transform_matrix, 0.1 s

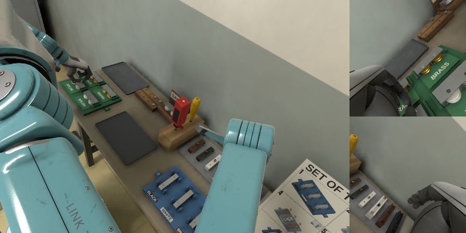R 405 -440 264, 0 0 -100, 100 0 0, 96, tips 15 -12 123, 21 106 124, 4 106 125. L 336 296 54, 0 -1 -100, -100 4 0, 1, tips 18 -33 106, 19 -55 108, 6 -43 71. Base. Camera 42 -502 706, 56 44 -71, 73 -66 17
right matrix: -0.001 1.000 0.003 0.405 1.000 0.001 -0.001 -0.440 -0.001 0.003 -1.000 0.264; gripper: 0.096; thumb: 0.015 -0.012 0.123; index: 0.021 0.106 0.124; middle: 0.004 0.106 0.125
left matrix: -0.044 -0.999 0.004 0.336 -0.999 0.044 -0.008 0.296 0.008 -0.005 -1.000 0.054; gripper: 0.001; thumb: 0.018 -0.033 0.106; index: 0.019 -0.055 0.108; middle: 0.006 -0.043 0.071
base: 0.000 0.000 0.000

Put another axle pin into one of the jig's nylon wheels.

right matrix: -0.001 1.000 0.002 0.405 1.000 0.001 -0.002 -0.441 -0.002 0.002 -1.000 0.264
left matrix: -0.002 -1.000 0.005 0.326 -1.000 0.002 -0.009 0.307 0.009 -0.005 -1.000 0.053; gripper: 0.000; thumb: 0.018 -0.034 0.106; index: 0.019 -0.054 0.108
